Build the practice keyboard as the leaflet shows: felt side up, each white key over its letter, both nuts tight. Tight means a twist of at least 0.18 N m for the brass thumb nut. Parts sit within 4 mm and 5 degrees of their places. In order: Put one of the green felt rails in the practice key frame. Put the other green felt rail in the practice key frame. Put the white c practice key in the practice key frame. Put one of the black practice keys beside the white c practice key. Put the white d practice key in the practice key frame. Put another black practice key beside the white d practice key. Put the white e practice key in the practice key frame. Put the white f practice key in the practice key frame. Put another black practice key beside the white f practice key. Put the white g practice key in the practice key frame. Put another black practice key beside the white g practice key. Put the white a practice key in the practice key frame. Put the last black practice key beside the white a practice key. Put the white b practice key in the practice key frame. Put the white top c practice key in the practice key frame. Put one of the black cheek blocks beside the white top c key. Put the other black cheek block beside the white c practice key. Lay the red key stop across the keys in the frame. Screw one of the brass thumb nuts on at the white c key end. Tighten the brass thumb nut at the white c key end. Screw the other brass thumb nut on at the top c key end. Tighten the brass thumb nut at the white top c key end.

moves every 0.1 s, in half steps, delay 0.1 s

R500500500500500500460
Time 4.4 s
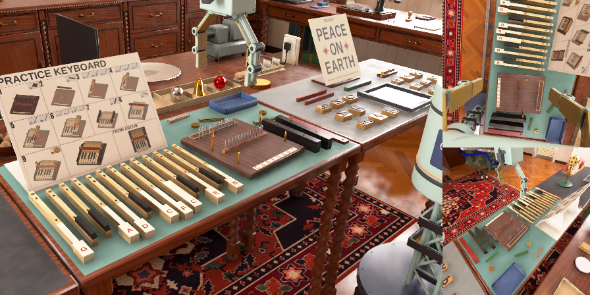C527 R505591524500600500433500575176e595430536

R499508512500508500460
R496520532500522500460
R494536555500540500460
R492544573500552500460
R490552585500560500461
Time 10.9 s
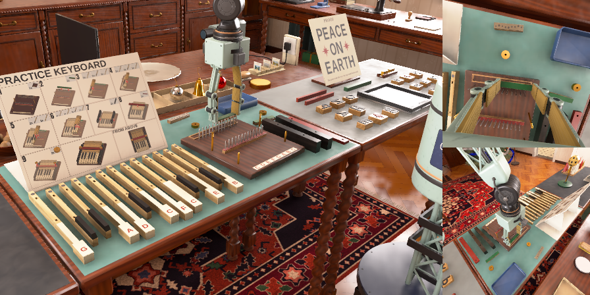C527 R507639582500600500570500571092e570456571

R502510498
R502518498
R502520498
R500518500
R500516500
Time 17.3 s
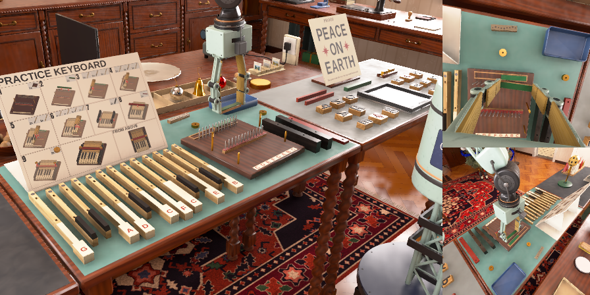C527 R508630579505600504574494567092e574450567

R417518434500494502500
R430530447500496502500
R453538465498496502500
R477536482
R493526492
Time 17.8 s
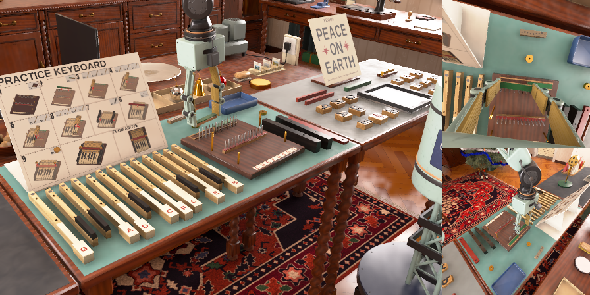C527 R490636566506600505570492571092e563462557

R500516498
hold
R500502502
R500502500
hold
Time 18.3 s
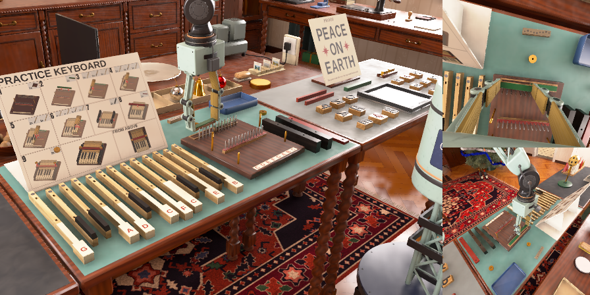C527 R490639565504600504570494571092e562463557

hold
hold
R500506500
R502510500
R502516500
R500518500
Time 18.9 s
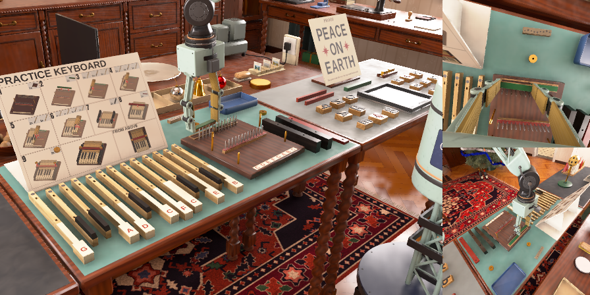C527 R490640565505600504570494571092e561464557

R500518500
R500516500
R500512500
R500508500
hold
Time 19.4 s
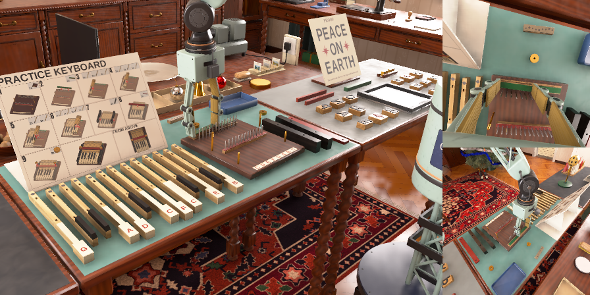C527 R490644565505600504570494571092e559467557

hold
R500500500
hold
R500500500500500500510
hold
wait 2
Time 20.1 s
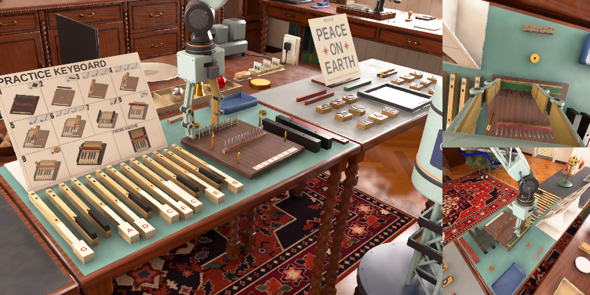C527 R490644565504600504570494571100e559467557

R500498500
R500480500
R500462500
R502466500
hold
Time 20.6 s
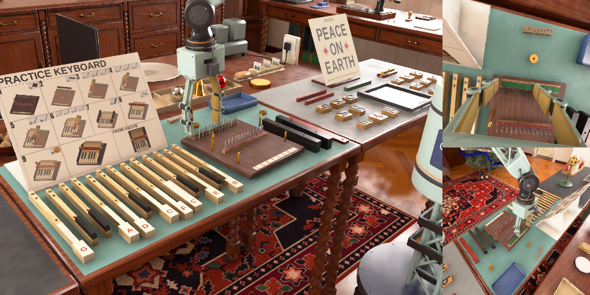C527 R490640565504600504570494571102e561465557

hold
hold
R493478490500500500460
R484458479500500500460
R468452452500500500460
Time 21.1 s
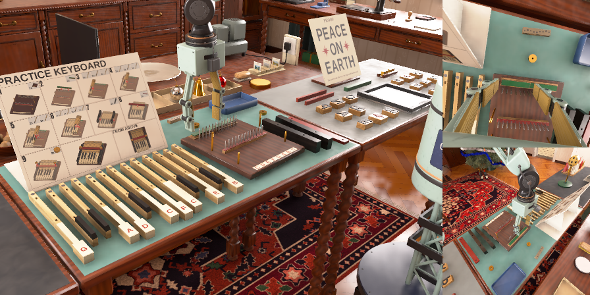C527 R490638565504600504570494571102e562463557

R452468429500502500460
R439488410500502500460
R437500405498502502460
R434512403496502504463
R435516405496502504500
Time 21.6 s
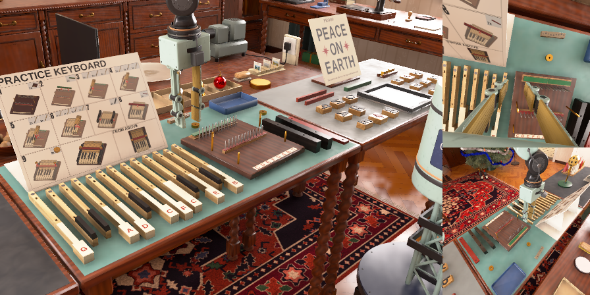C527 R478630547504600504571494570042e560465545

R434518403496502504500
R434518403496502504500
R437516405496502504500
R435518405496502504500
R435520405496502506500
